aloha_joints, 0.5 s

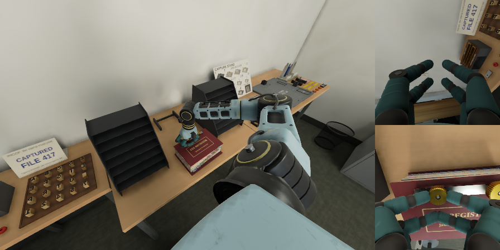R joints 37 81 -56 106 78 -74 130, 402 -407 79, 0 0 -100, -27 -96 0, 19, tips 19 -16 108, 19 18 108, -19 5 107, -19 -5 107. L joints 44 86 -55 135 -3 -48 90, 550 301 333, 98 0 -17, -17 0 -98, 13, tips 19 15 131, 19 -15 131, -19 -15 131, -19 15 131. Torso joints 700. Base. Head -49 43. Camera 108 -63 646, 48 -55 -68, -75 -66 0
[0.760, 1.508, -0.965, 2.361, -0.047, -0.844, 1.570, 0.12, 0.019, 0.015, 0.131, 0.019, -0.015, 0.131, -0.019, -0.015, 0.131, -0.019, 0.015, 0.131, 0.647, 1.420, -0.970, 1.859, 1.359, -1.298, 2.270, 0.17, 0.019, -0.016, 0.108, 0.019, 0.018, 0.108, -0.019, 0.005, 0.107, -0.019, -0.005, 0.107, 0.700, 0.000, 0.000, 0.000, -0.853, 0.753]

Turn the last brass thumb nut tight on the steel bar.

[0.760, 1.509, -0.965, 2.363, -0.048, -0.844, 1.571, 0.12, 0.019, 0.014, 0.131, 0.019, -0.014, 0.130, -0.019, -0.015, 0.131, -0.019, 0.014, 0.131, 0.639, 1.411, -0.957, 1.863, 1.355, -1.303, 2.562, 0.04, 0.019, -0.007, 0.102, 0.019, 0.004, 0.099, -0.019, -0.008, 0.097, -0.019, 0.007, 0.097, 0.700, 0.000, 0.000, 0.000, -0.853, 0.753]
